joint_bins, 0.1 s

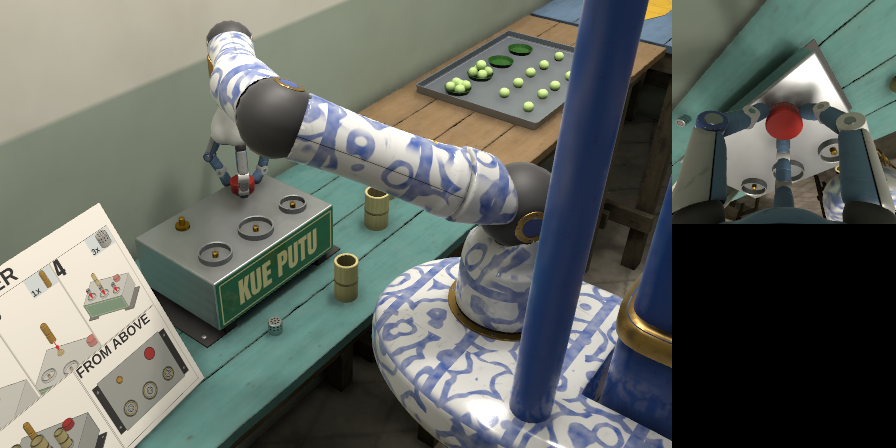R joints -47 66 -81 90 66 82 119, 566 23 875, 0 1 -100, -93 -36 0, 40, tips 0 -28 145, 23 15 146, -25 13 146. Torso joints 465. Base. Camera -276 788 1573, 52 -63 -57, -77 -63 0

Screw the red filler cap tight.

128 128 128 128 128 128 128 71 128 129 128 128 128 128 128 128 128 128 128 128 128
